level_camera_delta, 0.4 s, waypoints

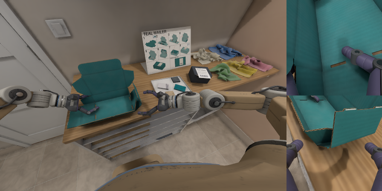R -2 417 312, -86 41 29, 22 -21 95, 107, tips 0 -62 146, 0 62 147. L -269 460 329, 76 58 31, 13 33 -94, 51, tips 0 21 141, 0 -47 146. Base. Camera 480, 0 76 65, 100 0 0

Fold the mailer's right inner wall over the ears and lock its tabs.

R478498510493518502501t500499500i500500500 L500510496499501501515t500518504i500504500 B500501500
